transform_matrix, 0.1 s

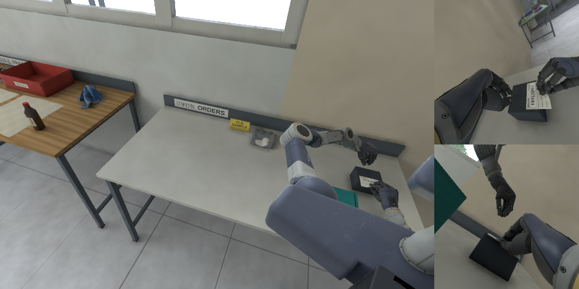R 666 49 84, 70 57 -44, 34 27 90, 0, tips 14 40 124, 19 50 125, 4 50 125, -12 44 120, -27 49 109. L 709 123 163, 20 -27 -94, -69 64 -34, 3, tips 15 -38 125, 21 -56 126, 4 -56 125, -13 -56 122, -27 -59 109. Base. Camera -363 179 923, 57 49 -66, 67 -74 4
right matrix: -0.628 0.343 0.698 0.666 0.778 0.274 0.566 0.049 0.003 0.899 -0.438 0.084; gripper: 0.000; thumb: 0.014 0.040 0.124; index: 0.019 0.050 0.125; middle: 0.004 0.050 0.125; ring: -0.012 0.044 0.120; little: -0.027 0.049 0.109
left matrix: -0.695 -0.689 0.205 0.709 -0.717 0.642 -0.274 0.123 0.057 -0.337 -0.940 0.163; gripper: 0.003; thumb: 0.015 -0.038 0.125; index: 0.021 -0.056 0.126; middle: 0.004 -0.056 0.125; ring: -0.013 -0.056 0.122; little: -0.027 -0.059 0.109
base: 0.000 0.000 0.000

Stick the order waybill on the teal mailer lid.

right matrix: -0.628 0.341 0.699 0.665 0.778 0.274 0.565 0.048 0.001 0.899 -0.438 0.086; thumb: 0.017 0.062 0.115; index: 0.019 0.037 0.120; middle: 0.004 0.046 0.123; ring: -0.012 0.044 0.121
left matrix: -0.695 -0.689 0.206 0.721 -0.717 0.642 -0.272 0.107 0.055 -0.337 -0.940 0.151; index: 0.021 -0.055 0.126; middle: 0.004 -0.056 0.124; ring: -0.013 -0.057 0.122
